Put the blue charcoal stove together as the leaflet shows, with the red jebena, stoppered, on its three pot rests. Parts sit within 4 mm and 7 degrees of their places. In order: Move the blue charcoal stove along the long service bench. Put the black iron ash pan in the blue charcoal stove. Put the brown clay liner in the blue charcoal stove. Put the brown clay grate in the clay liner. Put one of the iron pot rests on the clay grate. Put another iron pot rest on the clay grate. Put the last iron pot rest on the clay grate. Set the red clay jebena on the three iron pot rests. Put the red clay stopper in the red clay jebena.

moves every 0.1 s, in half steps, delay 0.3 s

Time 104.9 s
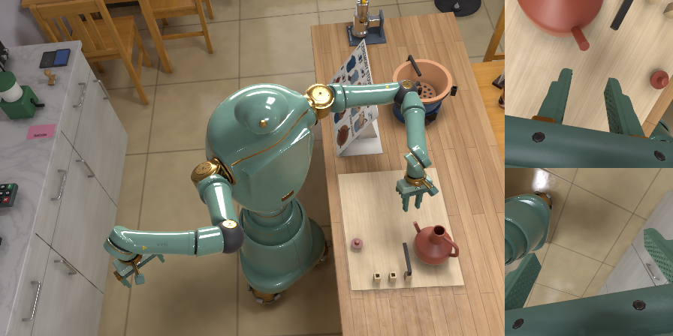C556 R379848390500600500423500436110e448815402 L593908463499594467403490476036e594855554

L489504435495508494500
L496500465
hold
hold
hold
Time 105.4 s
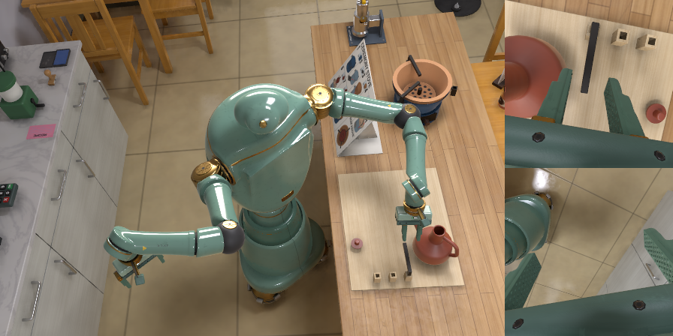C556 R379848390500600500423500436110e448815402 L589910436500592460400500502036e593858531

L500510484
L500522467
L499540450500498500500
L498552438498496501500
L498568436498494501500
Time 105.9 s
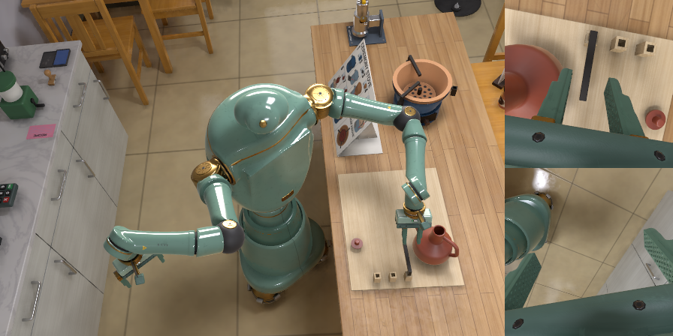C556 R379848390500600500423500436110e448815402 L590911434500591459400501502036e592859529

L500576442498494501500
L500570462
L499560483499498498500
L500544497
L501530502
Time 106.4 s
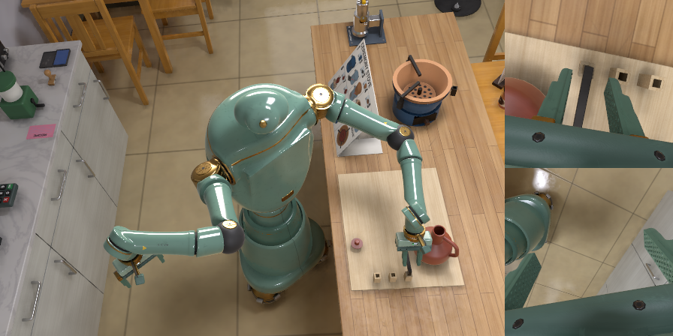C556 R379848390500600500423500436110e448815402 L589926419500591459400499498036e585867514

L500516500
hold
hold
L500498503
hold
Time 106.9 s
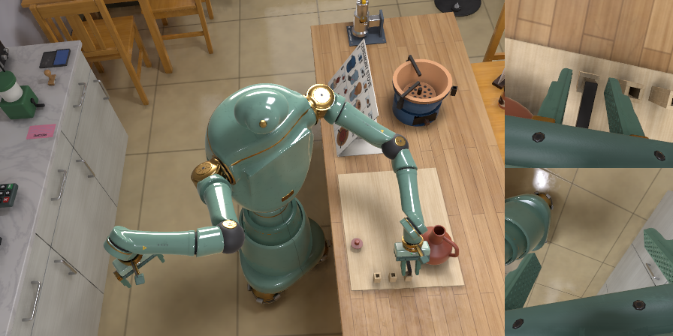C556 R379848390500600500423500436110e448815402 L589937417501591459400500498036e582872510

L498498501500500500464
hold
hold
hold
hold
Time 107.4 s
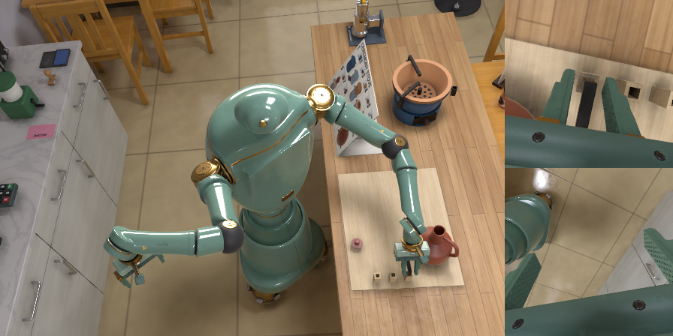C556 R379848390500600500423500436110e448815402 L589937417501591459400500497015e582872511

L500490500
L500480500
L500462500
L500442503
L503416508500498500500
L505398519
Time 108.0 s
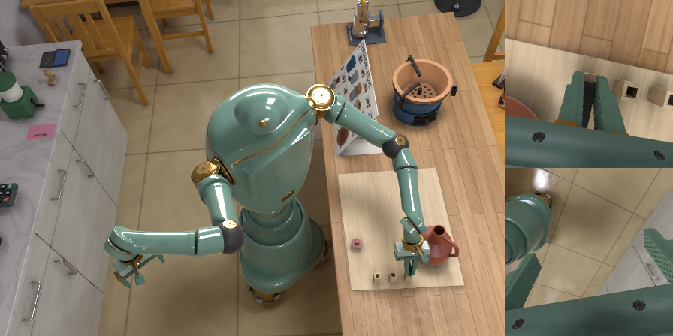C556 R379848390500600500423500436110e448815402 L589935417501591459400500497012e582871511

L516392546501494502500
L522400574504488502500
L531418598505482503500
L536434611505478503500
L540450619505476503500
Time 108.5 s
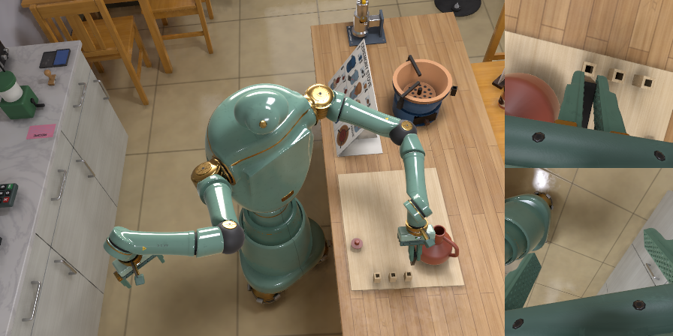C556 R379848390500600500423500436110e448815402 L591911423502591459400500494012e588860517

L539460622505476503500
L541468623507474502500
L543472626507474502500
L541478628504476502500
L541482628504476502500
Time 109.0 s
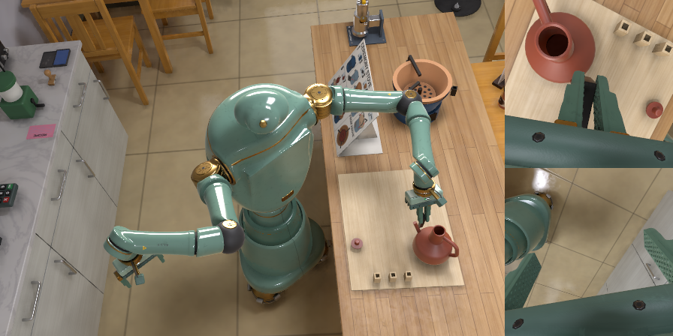C556 R379848390500600500423500436110e448815402 L601897452508593464403498474012e595851542

L541484628504474502500
L540486626504474502500
L541488628503474500500
L543488629503474500500
L543486629503474500500
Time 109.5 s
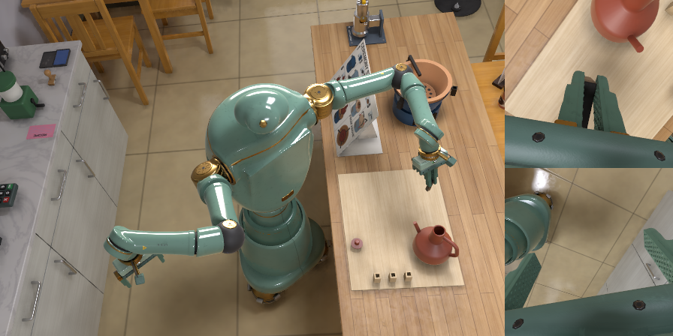C556 R379848390500600500423500436110e448815402 L612892485515594469412498453012e591848571

L541486628503476500500
L540488626503476500500
L541488628502474499500e450498559
L543486629502474499500e449500552
L543486626502474499500e453500544
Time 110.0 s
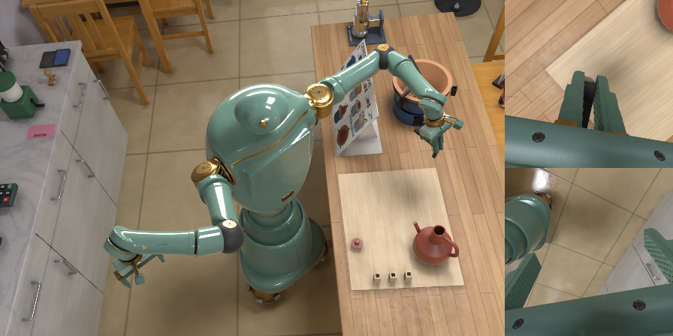C556 R379848390500600500423500436110e448815402 L624889518521594474424499435012e579846594

L543488626502474499500e457500536
L543486626500474497500e457498533
L542486625499476496500e467500526
L541484628499476496500e473498521
L541486628498474497500e477498516
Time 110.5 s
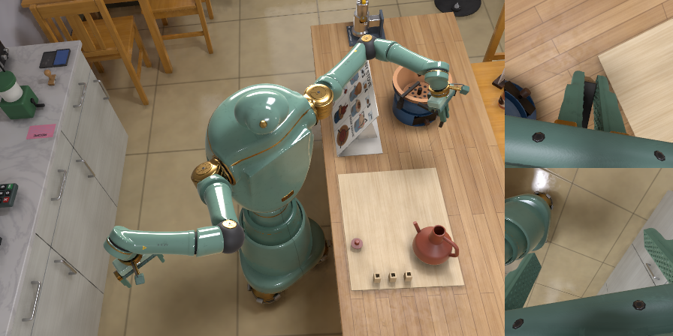C556 R379848390500600500423500436110e448815402 L635886551528594480441500419012e566846607

L540488626499474498500e486498508
L542486625500476497500e498498501
L543486624499478496500
L540498619499482496500
L535510607500488497500
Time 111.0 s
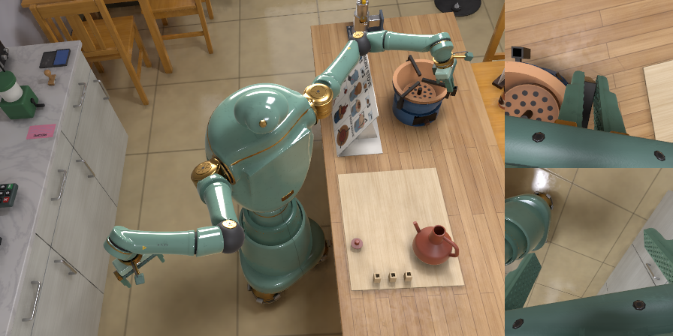C556 R379848390500600500423500436110e448815402 L646882584534593485461500408012e559846612

L524524573502494499500
L514530540
L507522515502498499500
hold
hold
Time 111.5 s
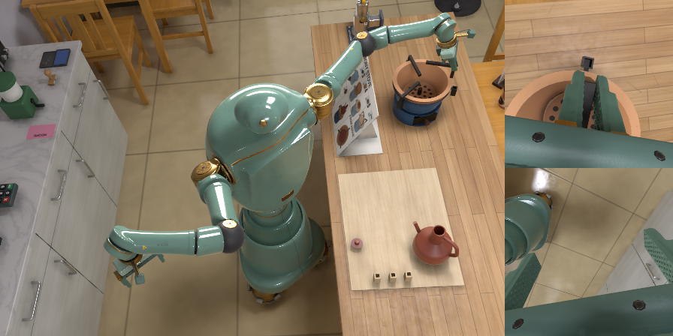C556 R380848390500600500423500436110e448815402 L655885609537592488472499404012e562845610

hold
L508506491
L516516482
L523528477502500499500
L520536480
L512534486
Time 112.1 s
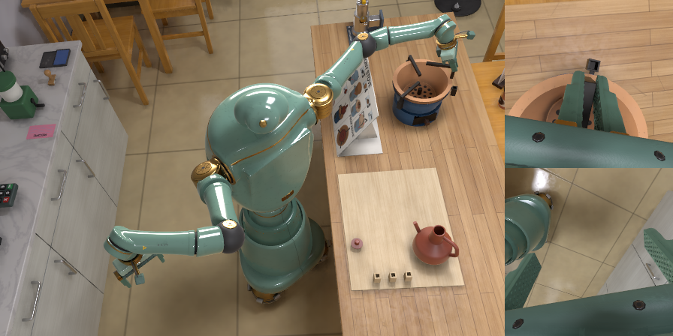C556 R379848390500600500423500436110e448815402 L656887610538592489472500404012e563846610

L503530495
L499522498
L497516500e498508501
L498508501e500512500
Le502508499
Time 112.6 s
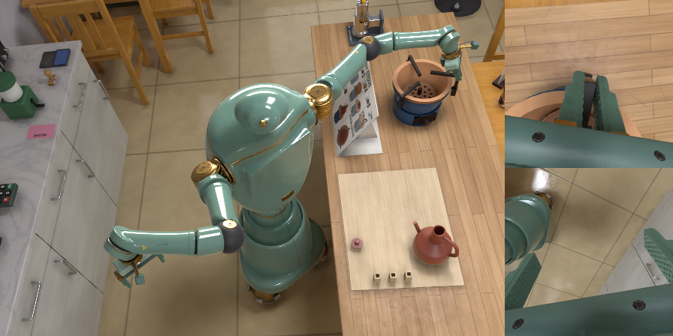C556 R379848390500600500423500436110e448815402 L660896605538592490472501404012e566847607

hold
hold
L497514500
L497528500
L500532500
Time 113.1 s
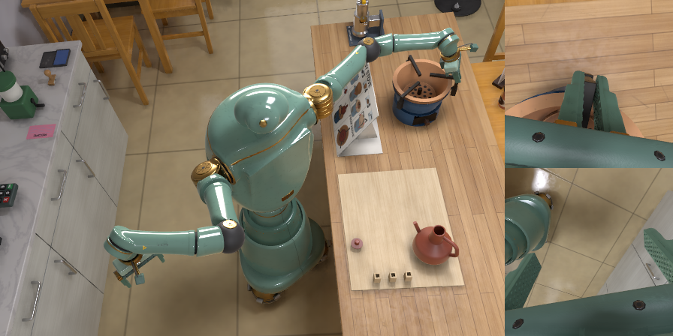C556 R379848390500600500423500436110e448815402 L660898605538592490472501404012e566849607

L500526500
L497518500501502502500
L497512500
L498506501500500500500
hold
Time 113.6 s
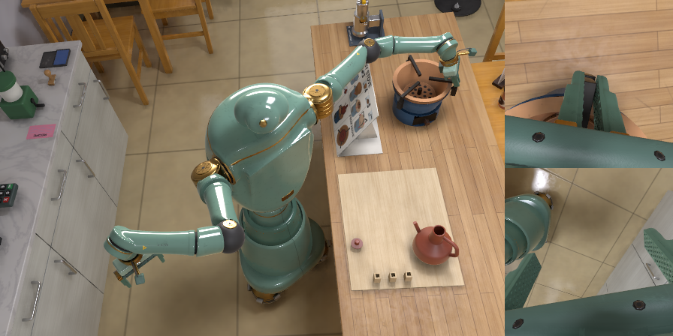C556 R379848390500600500423500436110e448815402 L660905605538592490472501404012e566850607

hold
hold
L500502500500500500540
L500498500500500500540
L500490500500500500540
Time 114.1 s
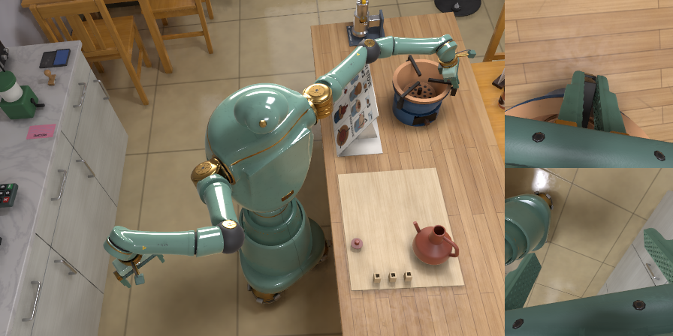C556 R379848390500600500423500436110e448815402 L660906605538592490472501404012e566850607

L499482498500500500527
L499466498
L497452492
L487448467500502500500
L478452436500504500500
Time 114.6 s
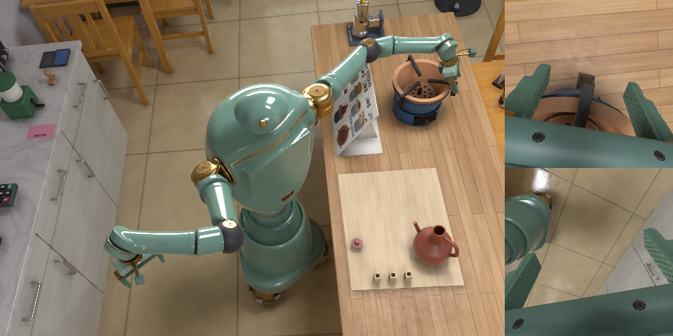C556 R379848390500600500423500436110e448815402 L660904605538592490472501404079e566850607

L469466405500506500500e483498514
L464482386498510501500e485504510
L458492375497512500500e492504506
L457498374497514500500e498502501
L457500374497514500500e506502495
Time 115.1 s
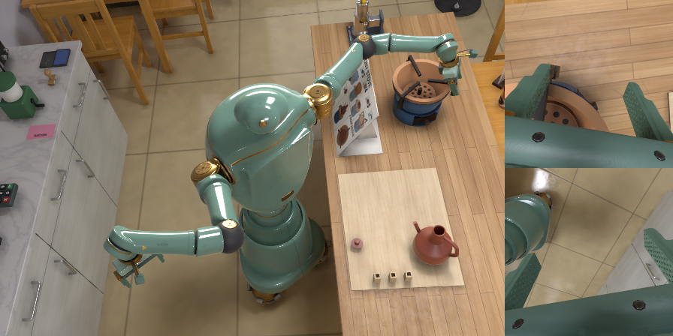C556 R379848390500600500423500436110e448815402 L655893590538592488469501405079e563847610

L459502372497514500500e516498488
L459502370497514500500e526502482
L460500374497514500500
L459496372496514498500
L455502375497514500500
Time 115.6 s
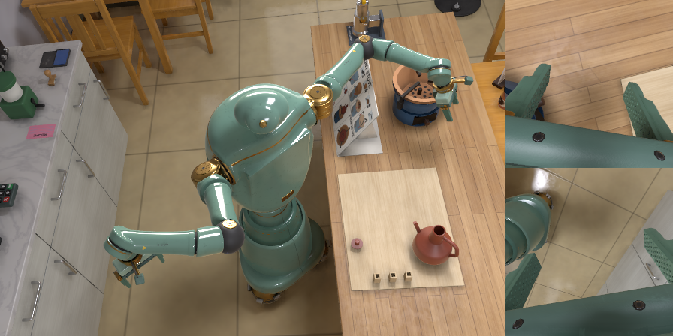C556 R379848390500600500423500436110e448815402 L644893557538591483458500409079e563848609

L460500374497514500500
L460500374498514497500
L458498375498514497500
L458498375498514497500
L458500375496514498500
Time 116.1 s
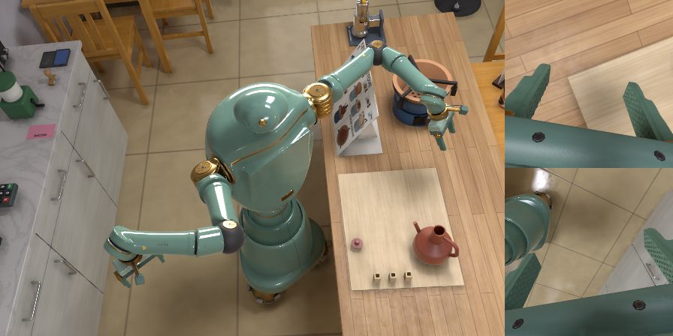C556 R379848390500600500423500436110e448815402 L634893524536590477447499415079e574847600

L459498377496514498500
L460498374498514497500
L459498377498512497500
L459498377496512495500
L461498378496512495500
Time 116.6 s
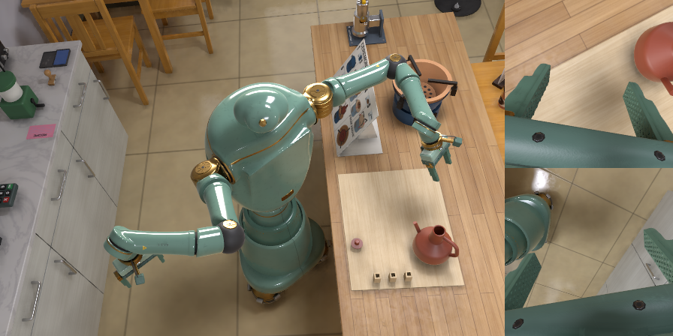C556 R379848390500600500423500436110e448815402 L622893491535589470437499422079e587846581

L462498383498510497500e517494395
L466498395498508497500
L473498417
L481498444
L490498475
